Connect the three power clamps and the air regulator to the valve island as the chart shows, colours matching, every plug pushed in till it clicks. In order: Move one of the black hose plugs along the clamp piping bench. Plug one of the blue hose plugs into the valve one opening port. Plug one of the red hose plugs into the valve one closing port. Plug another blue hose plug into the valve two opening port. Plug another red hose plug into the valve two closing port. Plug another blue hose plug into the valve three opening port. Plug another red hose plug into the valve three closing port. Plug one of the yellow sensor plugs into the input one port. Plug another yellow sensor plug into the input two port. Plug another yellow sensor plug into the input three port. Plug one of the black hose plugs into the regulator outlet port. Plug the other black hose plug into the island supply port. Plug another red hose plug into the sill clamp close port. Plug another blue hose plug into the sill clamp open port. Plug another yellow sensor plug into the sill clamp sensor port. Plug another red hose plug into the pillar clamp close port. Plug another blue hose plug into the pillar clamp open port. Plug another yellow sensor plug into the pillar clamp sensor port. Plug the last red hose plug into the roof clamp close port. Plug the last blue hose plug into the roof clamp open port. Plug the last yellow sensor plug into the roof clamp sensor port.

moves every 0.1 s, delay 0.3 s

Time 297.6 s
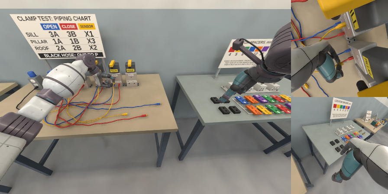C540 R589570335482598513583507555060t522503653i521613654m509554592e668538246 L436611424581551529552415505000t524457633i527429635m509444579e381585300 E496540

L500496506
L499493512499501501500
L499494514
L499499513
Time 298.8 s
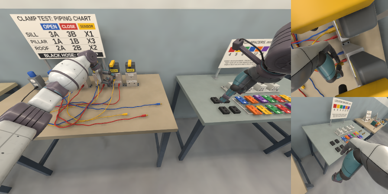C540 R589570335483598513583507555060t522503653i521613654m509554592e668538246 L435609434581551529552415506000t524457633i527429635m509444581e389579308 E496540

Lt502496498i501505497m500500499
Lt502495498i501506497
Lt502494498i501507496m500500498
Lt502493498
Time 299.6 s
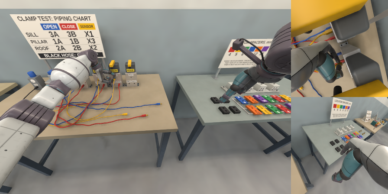C540 R589570335482598513583507555060t522503653i521613654m509554592e668538246 L435609437581551529552415506000t523457633i527429635m509444579e391578309 E496540

L501499500
L502500501t502493497i502508496
L502502501t502496498i501506497
L502503501t502495498
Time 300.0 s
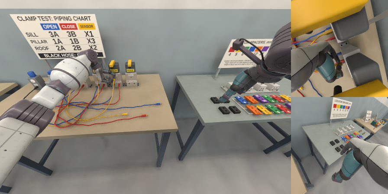C540 R589570335482598513583507555060t522503653i521613654m509554592e668538246 L435609436581551529552415506000t524457634i527429636m509444579e391577309 E496540

L501503501t502494498i501507496
L500503501t502492497i502508496
L498502500t501494497i501507496
L498500500t501495498i501506497
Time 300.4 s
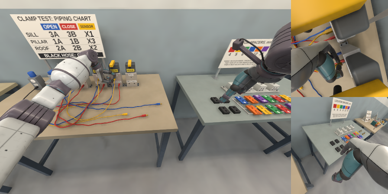C540 R589570335482598513583507555060t522503653i521613654m509554592e668538247 L435609437581551529552415506000t524457633i527430636m509444579e392578310 E496540

L497499500
L498498500
L498498500
L499497500
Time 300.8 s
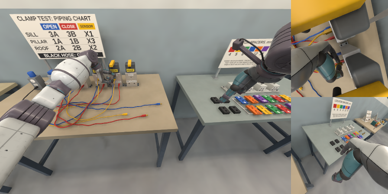C540 R589570335482598513583507555060t522503653i521613654m509554592e668538246 L435610437581551529552415506000t524457634i527430636m509444579e392578309 E496540

L500497501t501494497i501507496
L501499503t502493497i502508496
L501500504t502492497i502509495
L500500504t502491496i502510494
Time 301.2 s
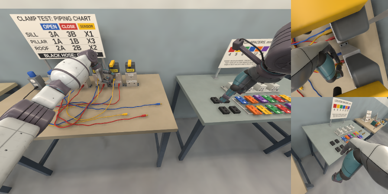C540 R589570335482598513583507555060t522503653i521613654m509554592e668538246 L435609437581552529552415506000t524457634i527430636m509444579e391577309 E496540

Lt502490496i502511494
L500500502t502490495i502511493
hold
hold
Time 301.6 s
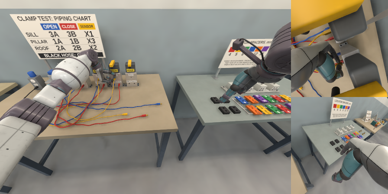C540 R589570335482598513583507555060t522503653i521613654m509554592e668538246 L435609438581551529552415506000t524457634i527429636m509444579e393577310 E496540

hold
L499500504t503485493i503516490
L499500507t503482491i504519488
L499499508t503481490i503520487
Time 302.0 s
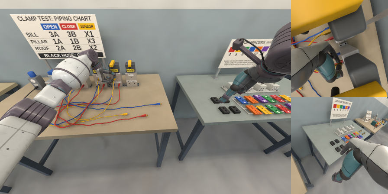C540 R589570335482598513583507555060t522503653i521613654m509554592e668538246 L435609438581551529552415506000t524457634i527429636m509444579e393577311 E496540

L499497508t505481490
hold
hold
L499499504
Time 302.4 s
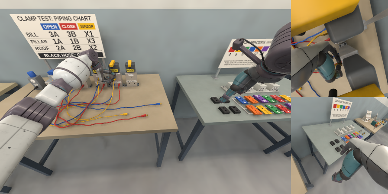C540 R589570335482598513583507555060t522503653i521613654m509554592e668538246 L435610439581551529552415506000t521456634i528429636m509444579e394576312 E496540

hold
Lt505486493i503515491
L499499501t502495498i501505497
L500499499t500501500i500499500
L500499498e495498498
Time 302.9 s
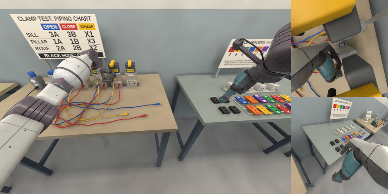C540 R589570335482598513583507555060t522503653i521613654m509554592e668538247 L435610440581551529552415506000t521456634i527429636m509444579e395576312 E496540

L500500497t500502500i500499500
L501500492t500502500
L501501487t500504500i500497499
L501501484t500502500i500497499
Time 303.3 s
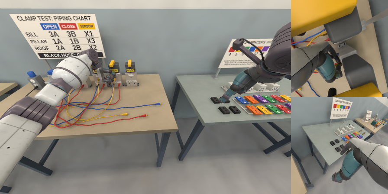C540 R589570335482598513583507555060t522503653i521613654m509554592e668537246 L435609439581551529552415506000t521457634i527428637m509444579e394576311 E496540

L501501485t501501500i500496500m500501502
L500500490t502499500i500499500m500501507
Lm500502509
Lt502499500m500501509
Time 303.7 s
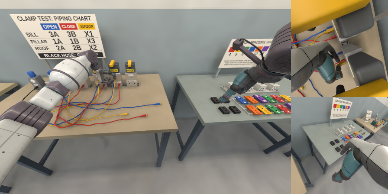C540 R589570335482598513583507555060t522503653i521613654m509554592e668538246 L435609434581552529552415506005t521460634i527425636m509444579e390578308 E496540

Lm500500507
Lt501498500i500502500m500499505
L500500500t500495500i500506500
Lt500495500
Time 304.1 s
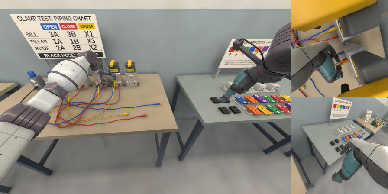C540 R589570335482598513583507555060t522503653i521613654m509554592e668538246 L435609432581552529552415506003t523459634i527424636m509447589e387580306 E496540

Lt500496500i500506500
Lt501496500i501506500
hold
Lt500501499i500501499
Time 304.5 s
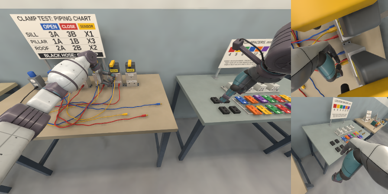C540 R589570335482598513583507555060t522503653i521613654m509554592e668538246 L435609432581551529552415506000t524454634i527430636m509446592e388580306 E496540

Lt501494496i501507495m500500499
Lt502487492i503514491m500501496
Lt503481489i504518488
L500500502m500500496
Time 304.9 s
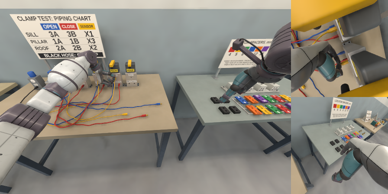C540 R589570335482598513583507555060t522503653i521613654m509554592e668538246 L435610432581551529552415506000t524454634i527432636m509446592e387580306 E496540

L500499504t503480489i504519488m500500496
L500499506m500500496
L500500508t503481489i504519487m500500496
L500501509m500500496
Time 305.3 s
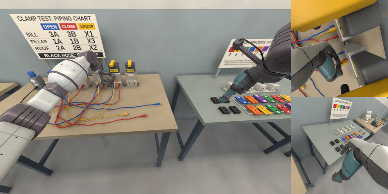C540 R589570335482598513583507555060t522503653i521613654m509554592e668538246 L435610433581552529552415506000t524453633i527432636m509446588e388580307 E496540

L500500508
L500500506t504483490m500500496
L500500506
hold
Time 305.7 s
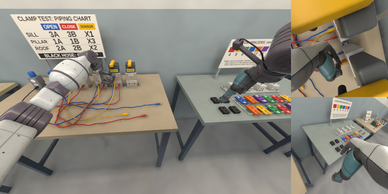C540 R589570335482598513583507555060t522503653i521613654m509554592e668538247 L435610434581552529552415506000t523451633i527431638m509446583e389579308 E496540

Lm500498499
hold
Lt504487493i504516490
L500501505t501495498i501506497m500501500
L500501504t500501500i501500500
L500501503i500499500
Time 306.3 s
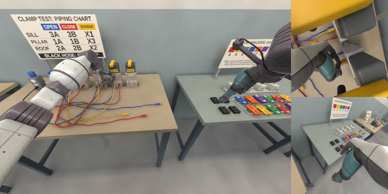C540 R589570335482598513583507555060t522503653i521613654m509554592e668538247 L435609435581552529552415506000t522451633i527431638m509444579e390579309 E496540

L501501501t501502500i500499500
Li500498500
L500501499t500504500i500496500
L499500492t501507500i499492499m500501504
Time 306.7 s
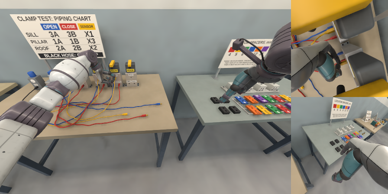C540 R589570335482598513583507555060t522503653i521613654m509554592e668538247 L435609435581551529552415506000t521452633i527430638m509445579e390578308 E496540

L498499483t502510500i499490498m500500507
L495496470t502511502i499491498m500500507
L493492459500501500500t501507500i499495499m500500508e465511471
L492489452502505502500t501503500m499500507e461508467
